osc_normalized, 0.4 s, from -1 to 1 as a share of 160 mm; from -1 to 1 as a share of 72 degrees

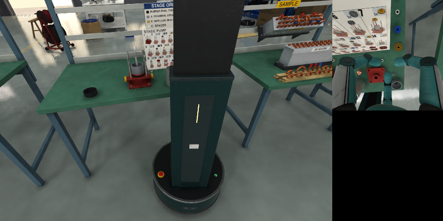R 610 -81 1029, 17 0 -99, -35 -93 -6, 32, tips 0 -25 136, 21 12 136, -21 12 136. Base. Camera -720 102 1328, 79 5 -62, 3 -100 -3

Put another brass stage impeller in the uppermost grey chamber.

[0.070, -0.374, 0.186, 0.035, 0.102, -0.412, 0.56, 0.000, 0.000, 0.000, 0.000, 0.000, 0.000, 0.000, 0.000, 0.000, 0.000, 0.000, 0.000]
